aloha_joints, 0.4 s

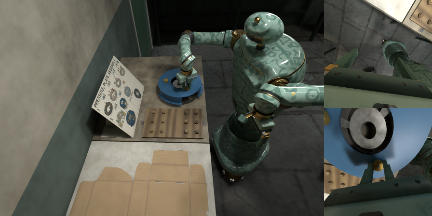R joints 101 27 -81 109 -130 122 115, 456 -79 83, 0 -1 -100, -97 -26 0, 27. L joints 43 136 -14 134 164 -96 50, 285 379 220, 0 0 -100, 0 -100 0, 110. Torso joints 237. Base. Camera 661 785 925, -3 -66 -75, -99 14 -8
[0.753, 2.382, -0.238, 2.332, 2.864, -1.675, 0.873, 1.00, 1.764, 0.468, -1.421, 1.903, -2.275, 2.125, 2.013, 0.25, 0.237, 0.000, 0.000, 0.000]

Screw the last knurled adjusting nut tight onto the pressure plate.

[0.753, 2.382, -0.237, 2.331, 2.865, -1.676, 0.873, 1.00, 1.684, 0.452, -1.328, 1.900, -2.404, 2.252, 2.625, 0.00, 0.237, 0.000, 0.000, 0.000]
